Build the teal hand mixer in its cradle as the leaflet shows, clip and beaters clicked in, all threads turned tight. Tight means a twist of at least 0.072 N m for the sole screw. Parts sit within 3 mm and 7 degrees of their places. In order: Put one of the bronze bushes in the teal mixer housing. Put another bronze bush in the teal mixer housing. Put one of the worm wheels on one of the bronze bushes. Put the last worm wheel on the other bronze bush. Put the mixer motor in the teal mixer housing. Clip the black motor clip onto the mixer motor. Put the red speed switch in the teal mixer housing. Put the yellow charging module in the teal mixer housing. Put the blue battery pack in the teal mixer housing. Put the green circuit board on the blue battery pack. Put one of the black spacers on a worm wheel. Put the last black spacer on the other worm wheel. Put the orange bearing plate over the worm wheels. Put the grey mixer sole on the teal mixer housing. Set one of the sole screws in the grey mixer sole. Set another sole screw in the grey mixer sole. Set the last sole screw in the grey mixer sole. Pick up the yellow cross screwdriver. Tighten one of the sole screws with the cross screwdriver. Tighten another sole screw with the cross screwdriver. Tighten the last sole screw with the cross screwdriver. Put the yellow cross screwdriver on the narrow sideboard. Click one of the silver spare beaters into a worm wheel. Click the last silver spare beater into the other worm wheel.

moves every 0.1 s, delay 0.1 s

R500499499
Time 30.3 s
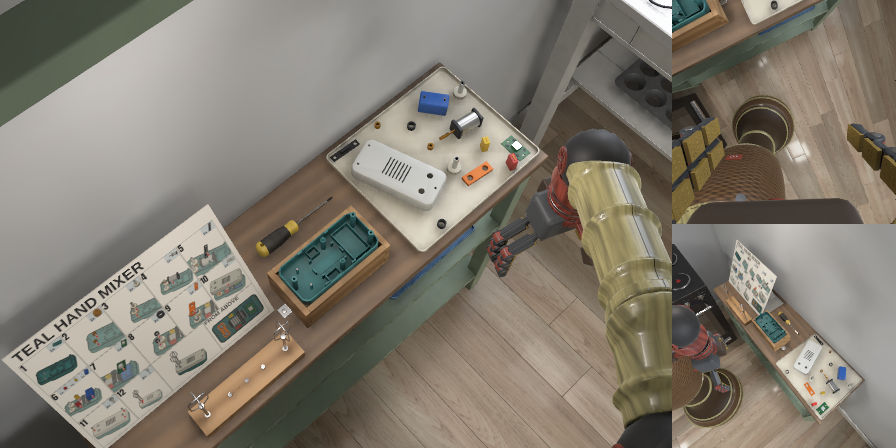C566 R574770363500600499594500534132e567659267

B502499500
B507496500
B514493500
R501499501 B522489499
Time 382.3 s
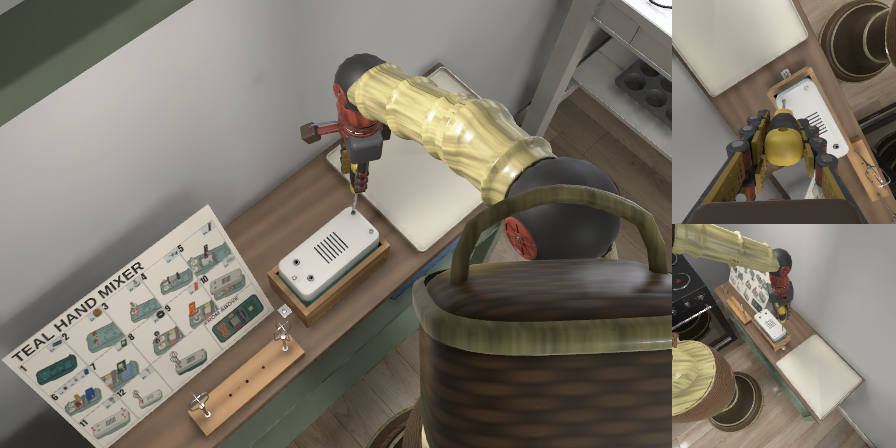C566 R505789406499600500512500401030e553665329

R501500498500558501500
R501496499500538500500
R502491499500511500500
R502490500501479500500
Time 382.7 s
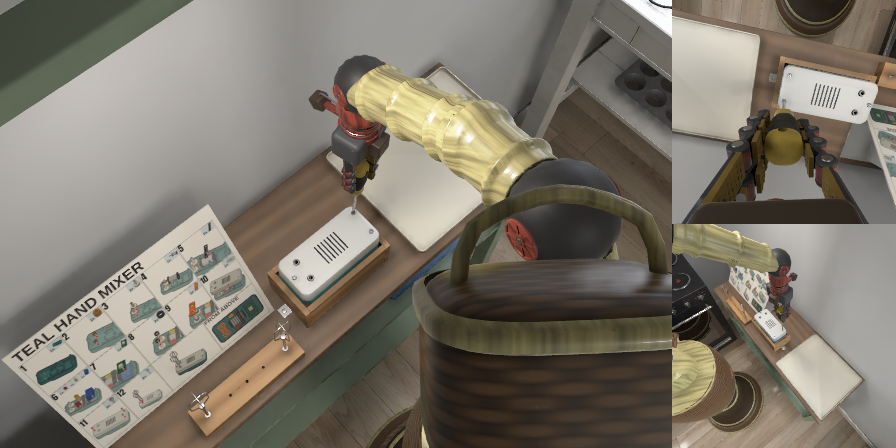C566 R505789405499600500441500420030e553665329

R502494499501453500500
R502497499501441499500
R502498501501439499500
R501498501500438499500
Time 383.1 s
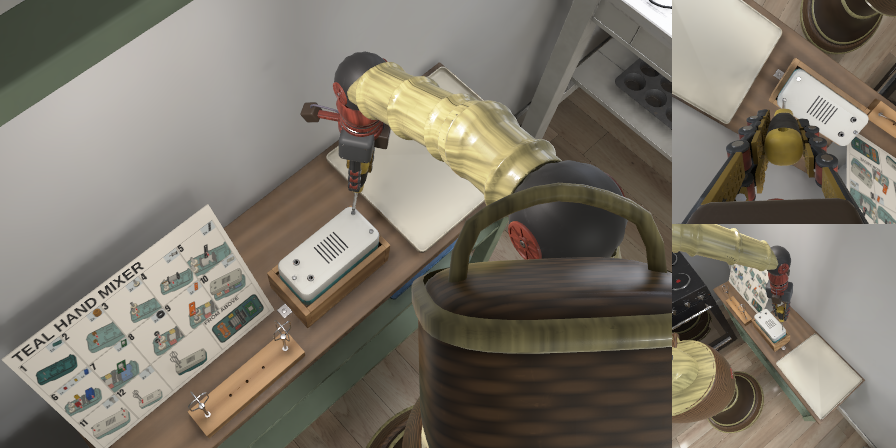C566 R505787405500600501489501401030e554665328

R501499501500438499500
R500498500500438500500
R501498499500438500500
R501498499501438499500
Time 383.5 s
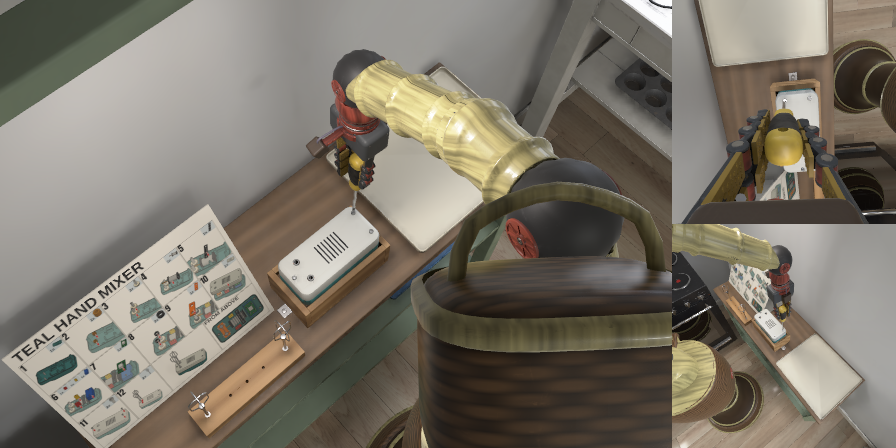C566 R504787406500600500570500429030e553665329

R501498500501438499500
R500498499501438499500
R500498499500438500500
R500499499500438499500
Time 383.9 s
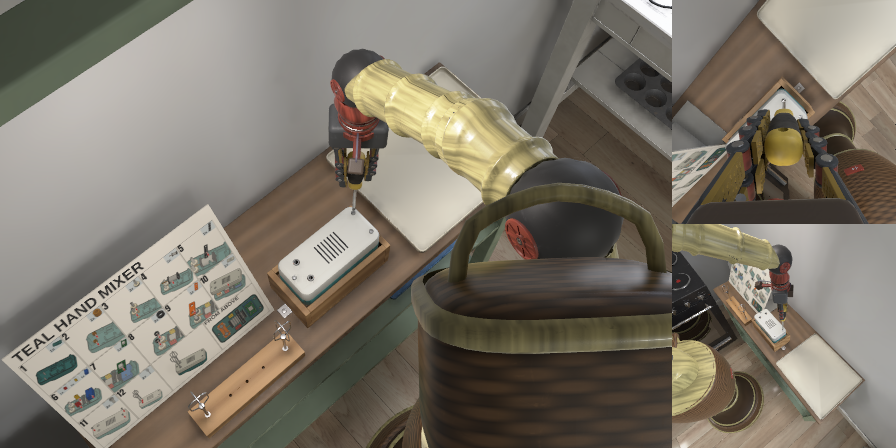C566 R504787406500600500600500509030e553665329

R500499499501439499500
R500498498501438499500
R501498497501438500500
R502498497500438500500
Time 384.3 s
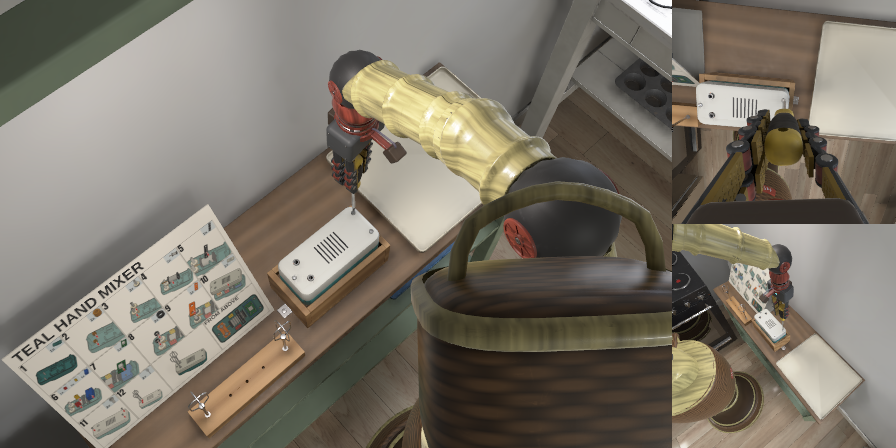C566 R503787406500600500556500583030e553665329

R502498498500438499500
R502498499501438499500
R502498498501438500500
R502498498501438500500
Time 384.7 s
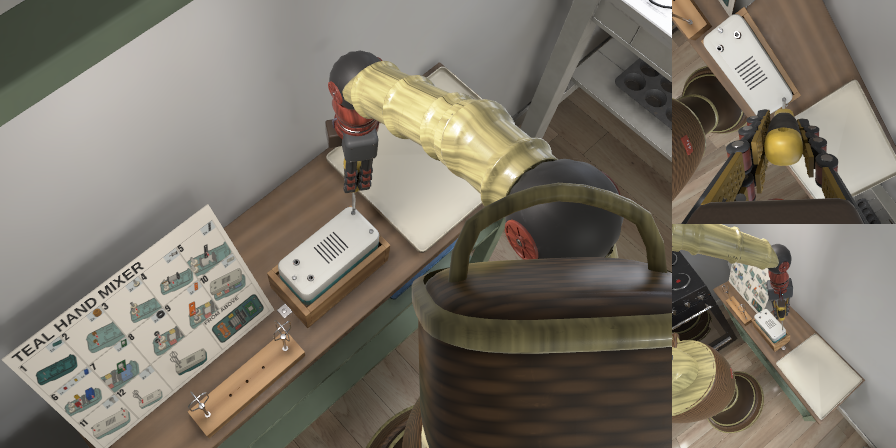C566 R504787405500600500471500596030e553665328

R502498498501442499500
R502498499500463499500
R502498499500485500500
hold
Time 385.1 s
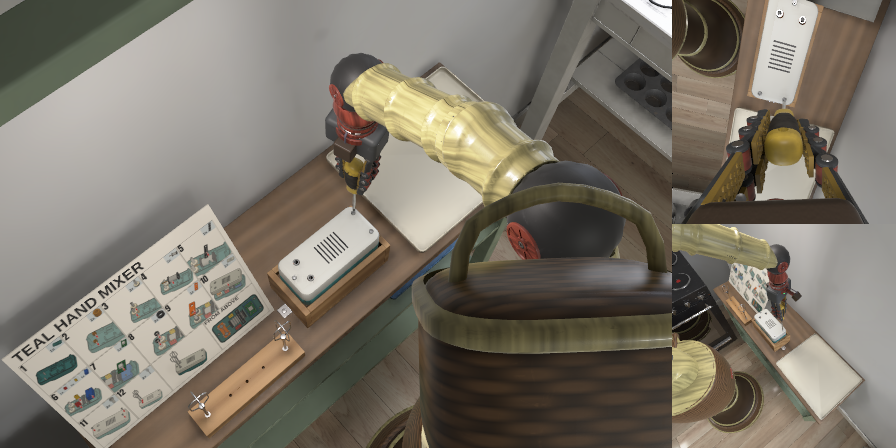C566 R504787405500600500413500550030e553665328

hold
R501500499
R501502499
R501505499
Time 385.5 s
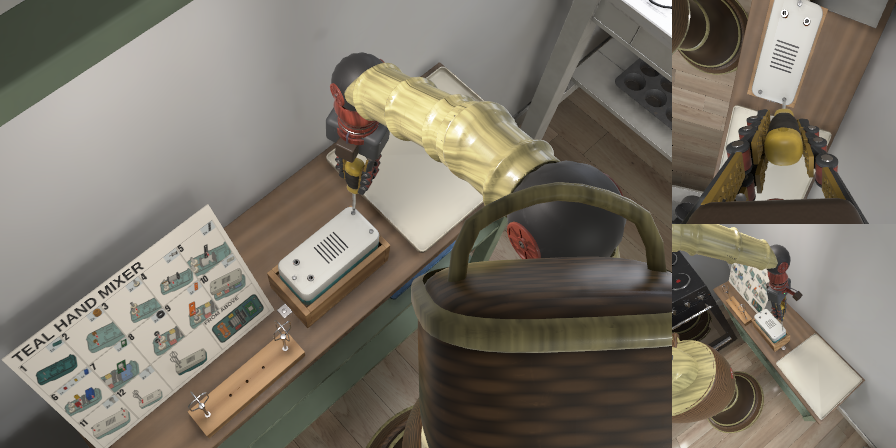C566 R504787405500600501412499547030e553665328

R502507499500504501500
R501505499499524501500
R501502500499547501500
R500502500499560501500
